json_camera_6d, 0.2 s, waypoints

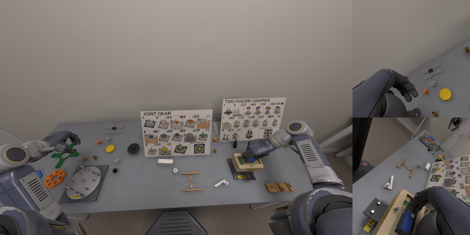R 392 215 615, 0 70 71, -100 4 -5, 36, tips 15 20 124, 24 71 126, 6 70 125, -10 43 56, -22 41 51. L -459 131 532, -4 56 83, 22 81 -54, 18, tips 15 -30 124, 24 -64 125, 6 -63 126, -10 -40 66, -21 -39 59. Base. Head -3 46. Camera 726, 0 -70 -72
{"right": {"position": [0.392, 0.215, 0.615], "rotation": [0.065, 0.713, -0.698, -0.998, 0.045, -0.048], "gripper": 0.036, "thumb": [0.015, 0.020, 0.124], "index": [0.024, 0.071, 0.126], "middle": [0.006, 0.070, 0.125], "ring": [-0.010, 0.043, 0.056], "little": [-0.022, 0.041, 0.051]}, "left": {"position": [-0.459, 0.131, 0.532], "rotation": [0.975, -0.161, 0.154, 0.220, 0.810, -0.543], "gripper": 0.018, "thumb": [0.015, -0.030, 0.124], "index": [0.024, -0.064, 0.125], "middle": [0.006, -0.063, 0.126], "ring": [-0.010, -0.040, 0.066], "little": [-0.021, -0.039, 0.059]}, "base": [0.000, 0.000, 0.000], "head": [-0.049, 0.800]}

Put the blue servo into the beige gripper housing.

{"right": {"position": [0.392, 0.225, 0.624], "rotation": [0.065, 0.719, -0.692, -0.998, 0.046, -0.047], "gripper": 0.021, "thumb": [0.016, 0.032, 0.123], "index": [0.023, 0.065, 0.125], "middle": [0.006, 0.065, 0.123], "ring": [-0.010, 0.043, 0.055], "little": [-0.021, 0.041, 0.051]}, "left": {"position": [-0.459, 0.132, 0.532], "rotation": [0.975, -0.162, 0.153, 0.220, 0.810, -0.544], "gripper": 0.018, "thumb": [0.015, -0.030, 0.124], "index": [0.024, -0.064, 0.125], "middle": [0.006, -0.063, 0.126], "ring": [-0.010, -0.039, 0.064], "little": [-0.021, -0.038, 0.059]}, "base": [0.000, 0.000, 0.000], "head": [-0.049, 0.800]}
